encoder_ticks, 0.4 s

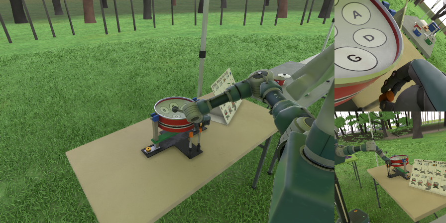R joints 102 64 -123 103 57 -100 133, 472 -437 167, -4 -15 -99, -4 -99 15, 10, tips 16 31 124, 25 55 126, 6 57 126, -11 43 56, -22 42 51. Torso joints 728. Base. Camera 174 421 822, 43 -74 -52, -87 -50 -1
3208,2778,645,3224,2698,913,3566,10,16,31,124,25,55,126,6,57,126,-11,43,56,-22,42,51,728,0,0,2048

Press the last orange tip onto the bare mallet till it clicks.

3189,2773,642,3213,2692,929,3574,0,17,52,116,22,45,122,5,46,121,-11,43,56,-22,42,51,727,0,0,2048
